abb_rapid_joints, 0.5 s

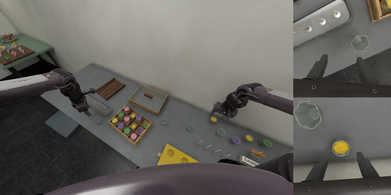R joints 81 85 -110 91 -56 -6 134, 398 -531 930, 10 -8 -99, 63 78 0, 58. L joints 98 42 -126 78 -61 12 -124, 545 310 969, 0 0 -100, -95 -31 0, 58. Torso joints 863. Base. Head -9 52. Camera 132 -13 1567, 61 -9 -79, -15 -99 0
T_ROB_R: MoveAbsJ [81.5,84.8,-109.8,90.5,-56.3,-6.3,134.3], vmax, fine, tool0;
T_ROB_R: g_MoveTo 58.3;
T_ROB_L: MoveAbsJ [98.1,41.8,-126.1,78.1,-60.7,12.1,-124.3], vmax, fine, tool0;
T_ROB_L: g_MoveTo 57.6;
Set_torso [862.8];
Set_base [0.0,0.0,0.0];
Set_head [-8.7,51.6];

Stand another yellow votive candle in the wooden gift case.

T_ROB_R: MoveAbsJ [80.2,83.6,-110.3,89.2,-54.2,-6.5,134.2], vmax, fine, tool0;
